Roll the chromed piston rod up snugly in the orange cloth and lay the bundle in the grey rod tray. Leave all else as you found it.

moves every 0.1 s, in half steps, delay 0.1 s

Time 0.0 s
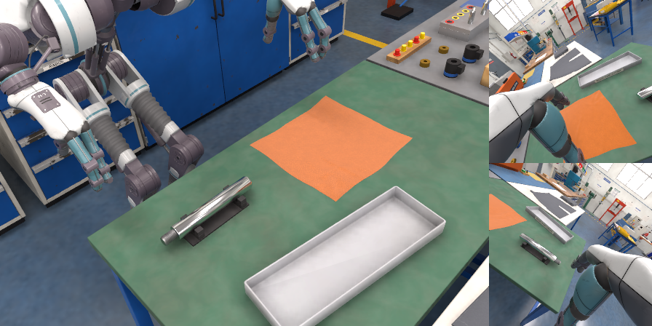C542 R411640415501600500574500433119t521486652i530630654m506630655e284556464 L518626492500600501426499567119t522514652i530370654m506370654e552601608

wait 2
R499500498
R497500497
R495500495500502498500
R494500492501504496500e490514500
R492498490501504496500e486522499
R491500487501504496500e484524498
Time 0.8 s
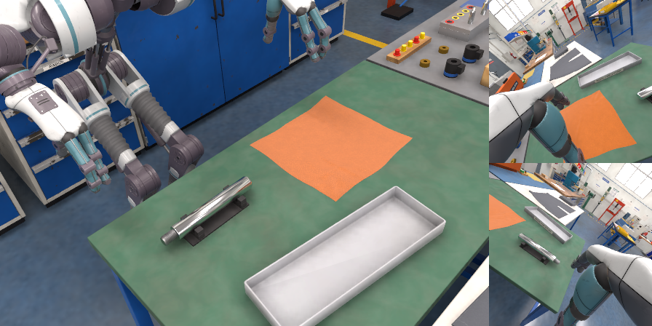C542 R410640414502600501573499432119t521486652i530630654m506630655e283557464 L518626492500600501426499567119t522514652i530370654m506370654e552601608

R487500485501504496500e484524500
R488500483501506494500e481526502
R486502482503506495500e482530500
R486504480503506495500e480534499
R485502478501506494500e480538499
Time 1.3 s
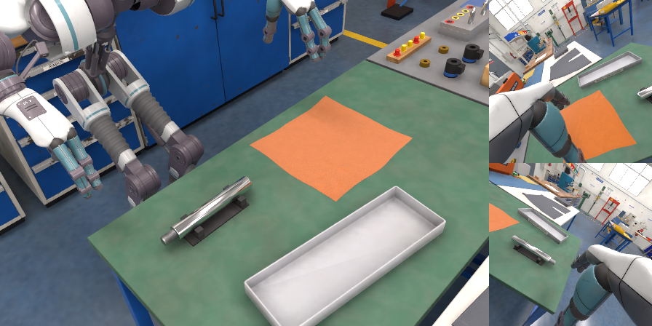C542 R407640410507600503570497428119t521486652i530630654m506630655e277565464 L518626493500600501426499567119t522514652i530370654m506370654e552601608

R487506478502508492500e480540497
R487506478504508493500e481542495
R489508479504506493500e481546493
R491510477504506493500e482550491
R493512478504506493500e484552490
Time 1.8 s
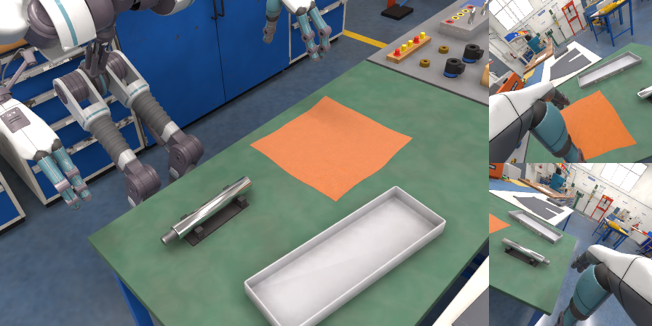C542 R404641405513599505565495425119t521486652i530630654m506630655e273574463 L518626493500600501426499567119t522514652i530370654m506370654e552601608

R495514478506506493500e486552488
R497514479506504493500e489556487
R501516480506504493500e492558484
R507518481504504493500e494558482
R511518480504502493500e501552480
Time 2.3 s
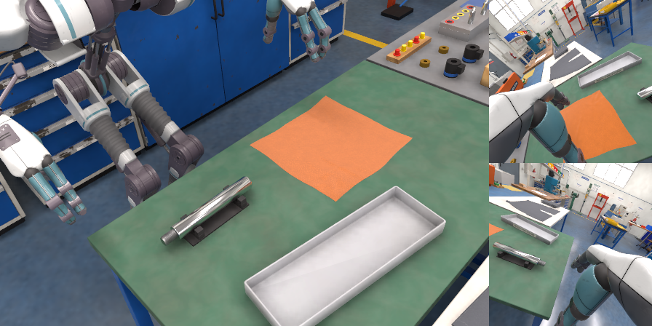C542 R403645399520597509561494421119t521486652i530630654m506630655e270590459 L518626492500600501426499567119t522514652i530370654m506370654e552601608

R515518481506502493500e503552478
R518518484506502493500e508554475
R522518485505500495500e511550474
R524516485505500495500e513550472
R528516488505498495500e517548471
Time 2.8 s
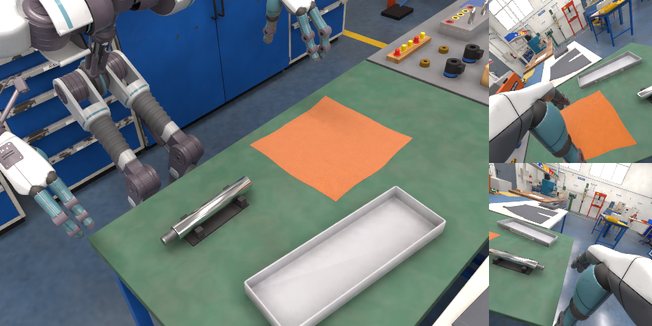C542 R408649395526596513560495420119t521486652i530630654m506630655e272603453 L518626492500600501426499567119t522514652i530370654m506370654e552601608

R532512487e522538470
R533514490502498499500e524536469
R537510491503498497500e526532469
R539506491503496497500e529530468
R539508493e530524468
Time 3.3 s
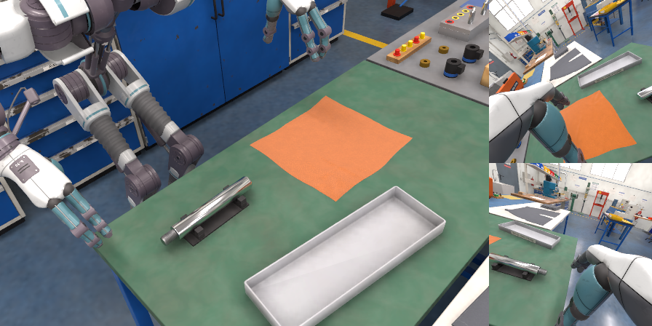C542 R416652392529594517561495421119t521486652i530630654m506630655e278612445 L518626492500600501426499567119t522514652i530370654m506370654e552601608

R541504494500496500500e533518467
R539504493500496500500e530512470
R539500493500494500500e532510471
R536500495498496501500
R536498495498496501500
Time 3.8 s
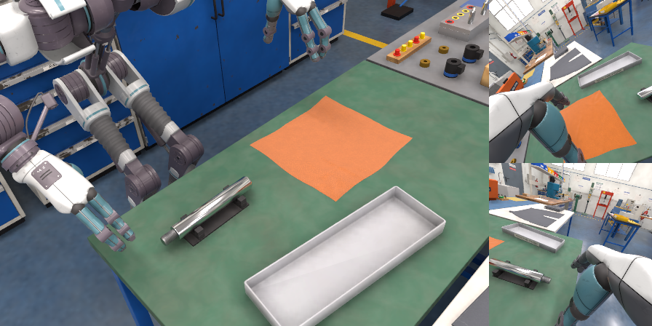C542 R426653391528594519565496424119t521486652i530630654m506630655e287616438 L518626492500600501426499567119t522514652i530370654m506370654e552601608

R536496496498496501500
R532494496497496503500e531500475
R530494495497496503500
R528492495
R526494496498498501500
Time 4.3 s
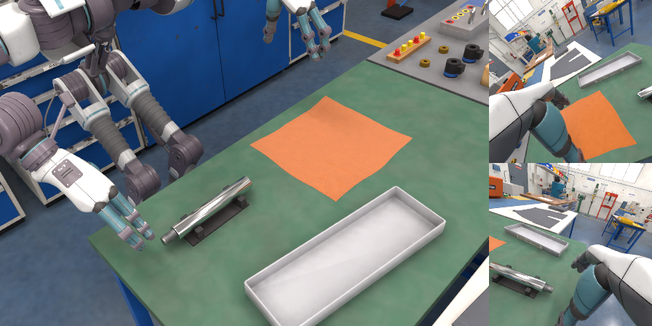C542 R434652390526595519567496426119t521486652i530630654m506630655e294616432 L518626492500600501426499567119t522514652i530370654m506370654e552601608

R523492497497498503500
R521492497497498503500
R517492496497498503500
R515492498496498501500
R513494497498498501500
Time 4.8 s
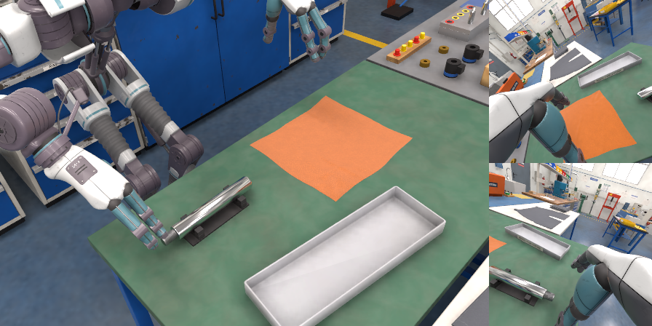C542 R439650389523596517569497427119t521486652i530630654m506630655e300617428 L518626492500600501426499567119t522514652i530370654m506370654e552601608

R511494499498498501500
R509496498
R506498499
R504498499
Re502480499
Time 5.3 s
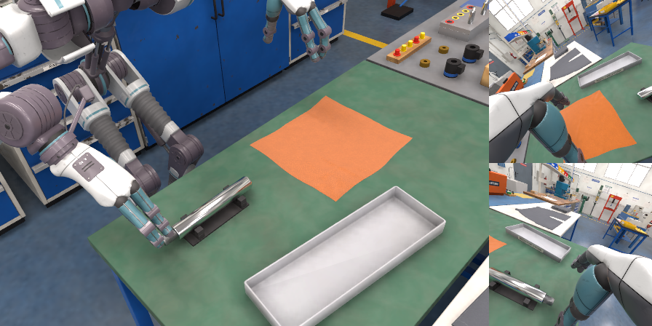C542 R442649388522596516569496428119t521486652i530630654m506630655e302617427 L518626492500600501426499567119t522514652i530370654m506370654e552601608

hold
Re500480500
Re500480500
R500500500500500502500
Rt500502501i500498501m500498500 L499502496t500498501i500502501m500502500
R503502503t500505501i500494501m500494500 L491506485498500501500t500495501i500506501m500506500
R505506505t500509501i500491501m500491500 L483510469t500492501i500509501m500509500
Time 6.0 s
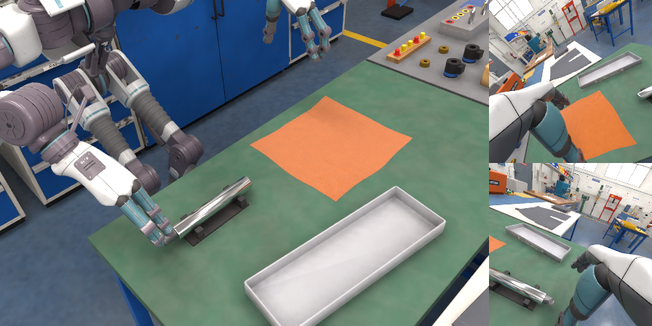C542 R442649388521596516569496428118t521489653i530627654m506628654e302617427 L518626491500600500426499567118t522511653i530373654m506372654e552601607

R507508506t500510501i500490500m500489500 L469518449495502503500t500490501i500510500m500511500
R507506506t500511500i500491500m500489500 L461524431495502505500t500489500i500509500m500511500
R508508508t500510500i500491500m500489500 L453530416492504506500t500489500i500510500m500511500e494512424
R510508511t500511500i500490500m500489500 L450532409490502506500t500489500i500510500m500511500e490512417
R514510512t500511500i500489500m500489500 L446534409490502506500t500489500i500511500m500511500e488516417
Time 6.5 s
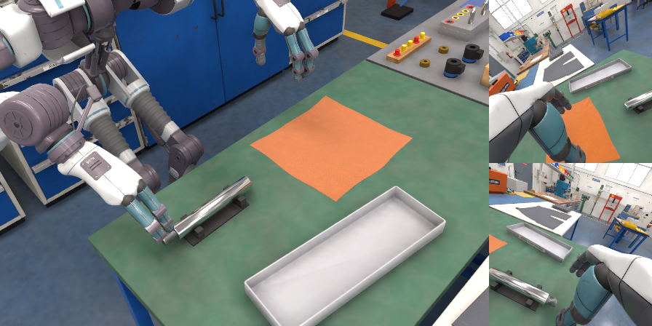C542 R444651390521596516569497428085t522505653i530611655m506611654e304618426 L508632474495600496427500568085t522495653i530390655m506389654e551604590

R516510512t500511500i500489500m500489500 L446532409490502506500t500489500i500511500m500511500
R517512514t500510500i500489500m500489500 L449532407488504505500t500490500i500511500m500511500
R515512514t500510500i500495500m500495500 L449532407488504505500t500490500i500505500m500505500e480524423
R515512514t500502500i500495500m500495500 L448534409488502505500t500498500i500505500m500505500
R515512514t500502500i500496500m500496500 L446530409488502505500t500498500i500503500m500504500
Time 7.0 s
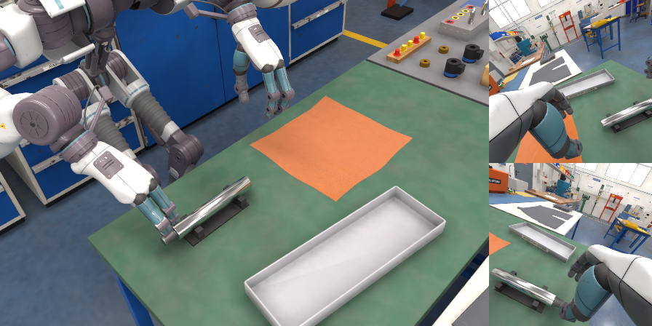C542 R448654394521596516570497428057t522520653i530598655m506598655e306619425 L494640450490599488429501570058t522480653i530403655m506402654e546609569

R515514516t500499500i500499500m500499500 L446534409490502506500t500501500i500501500m500501500e470528422
R515514514t500509499i500494499m500497499 L449534407490504508500t500491499i500506499m500502499e467526426
R514510512t500501500i500499500m500499500 L448536409488502505500t500499500i500501500m500501500e464530427
R512508511t500502500i500497500 L449540413488502505500t500498500i500502500e465534434
R508506508t500498500i500502500 L452548426491502504500i500498500
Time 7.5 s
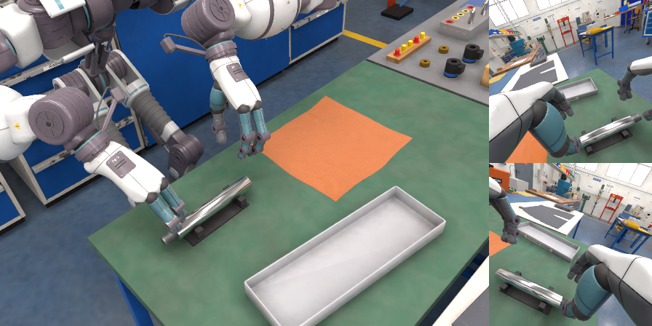C542 R451657397521596516570497428050t522523653i530593655m506594654e308619424 L482648429485597482430503571050t522477653i530407655m506406654e539615554

R507506506 L460552445
R507506506 L469546466
R506504508 L480532481
R503502505 L492518492
L499506498
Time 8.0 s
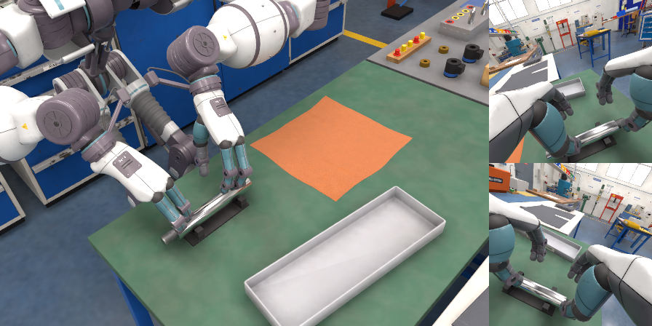C542 R453658398521596516570497428052t522522653i530594654m506594654e310620423 L474659419484596479431504572052t522478653i530406654m506406654e532623542

hold
hold
R502512500 L501512502
R503526503 L503528505e506512510
R503544505500502500500 L504548509500502500500e509522515
R503554505 L504558509e508530516
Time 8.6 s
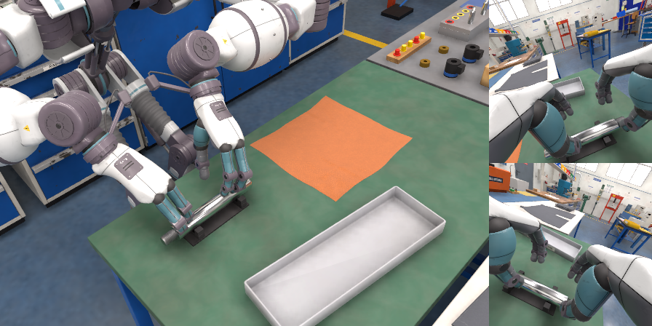C542 R453662399521596516569497428052t522522653i530594654m506594654e310621423 L474662419484596479431504572052t522478653i530406654m506406654e533625544

R503556503 L504562507500502500500e505536514
R502550500498502500500 L501554502e503530511
R500544500 L501546502e501528506
R500534500 L500536502e501520504
R500520500 L500522500
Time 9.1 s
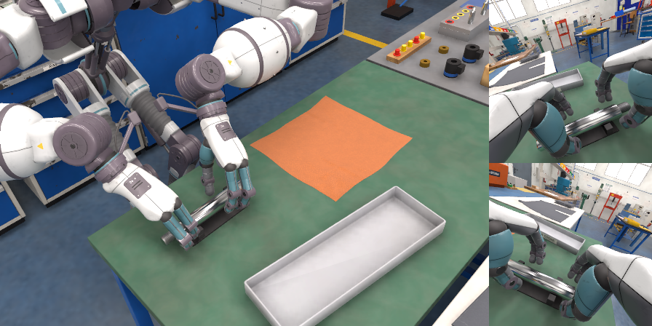C542 R454673399521597515568496427052t522522653i530594654m506594654e310623423 L475674420483596479432504573052t522478653i530406654m506406654e534631546

hold
hold
Rt500502500i500499500m500498500 Lt500498500i500501500m500502500
Rt500505500i500496500m500495500 Lt500495500i500504500m500505500
Rm500495500
Rt500504500i500496500m500495500 Lt500495500i500504500m500505500
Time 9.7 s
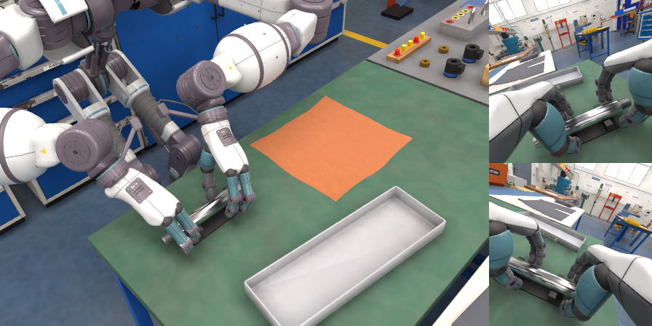C542 R454676399521597515568496427049t522523653i530593654m506592654e310624423 L475677420483596479432504573048t522476653i530407654m506408654e534633546

Rt500504500i500496500m500495500 Lt499496500i500504500m500505500
Ri500496500m500495500 Lt499496500i500504500m500505500
Rt500503500i500496500m500495500 Lt500496500i500504500m500505500
Rt500504500i500496500m500495500 Lt500496500i500504500m500505500
Ri500496500m500495500 Lt500495500i500504500m500505500
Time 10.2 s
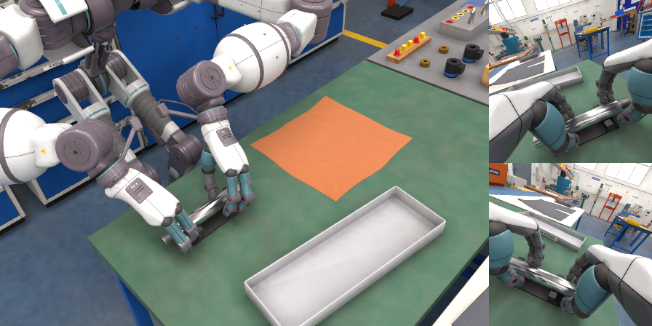C542 R454676399521597515568496427035t522529653i530586654m506583654e310624423 L475677420483596479432504573034t521470653i530414654m506417654e534633546

Rt500504500i500496500m500495500 Lt500501500i500504500m500505500
Rt500499500i500496500m500495500 Lt500501500i500504500m500505500
Ri500496500m500495500 Li500504500m499500500
Rt500501500i500501500m500499500 Li500504501m500499500
Rt500512498i500496499m500498499 Lt500497499i501500500m500501499
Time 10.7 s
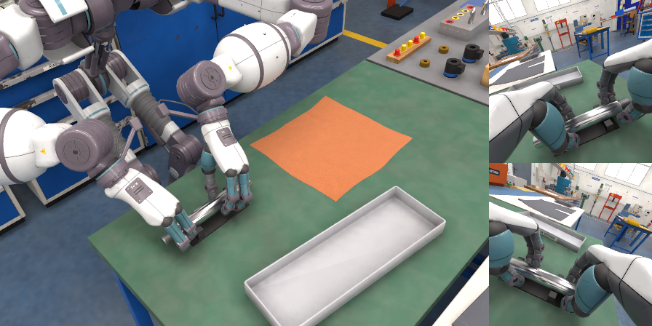C542 R454676399521597515568496427029t522530653i530581655m506578655e310624423 L475677420483596479432504573029t521470654i530419654m506422655e534633546

Rt501522495i500490497m500495497 Lt501487497i500505498m500505498
Rt502528492i500484495m500492496 Lt502477494i500512495m500508497
Rm500491496 Lt503472492i499517494m500510497
Rt502526492i500483494m501490496
hold
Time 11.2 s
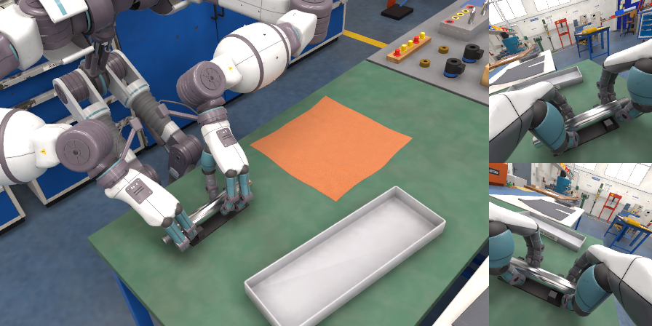C542 R454676399521597515568496427024t522534653i530580654m506577654e309624423 L475677420483596479432504573024t521466653i529420654m505423654e534633546

Rm501491497
Ri499483495
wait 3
L501496502
hold
hold
L500496500
hold
hold
R500484500 L500482500
R500468502 L501464502
R503444505 L505440505e507466504
